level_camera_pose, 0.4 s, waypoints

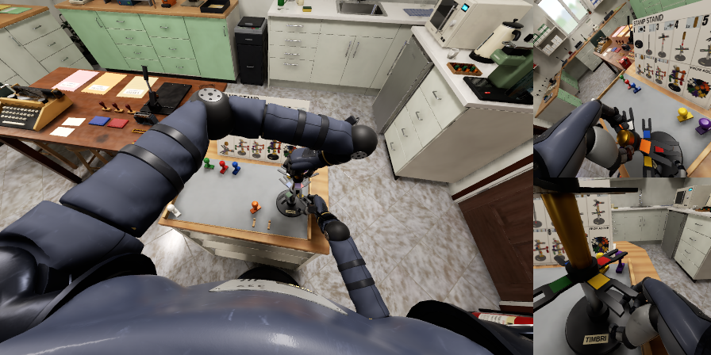R 147 691 309, -54 78 30, 47 -1 88, 20, tips 18 23 124, 16 72 125, 6 44 73, -10 41 65, -21 40 59. L 107 477 327, -1 100 0, 92 0 -39, 27, tips 15 -25 124, 24 -66 125, 6 -67 125, -10 -40 66, -21 -39 60. Base. Head 8 57. Camera 720, 0 84 54, 100 0 0
R537673327446578530547499588020t500500500i500500500m500500500r500500500l500500500 L527619332499600500592500461027t500500500i500500500m500500500r500500500l500500500 B500500500 E500500

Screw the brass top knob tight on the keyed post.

R537675327446579529547500588024t498497500i499502500r500500499 L527619332500600500586500448010t500496500i500504500m500504500l499500499
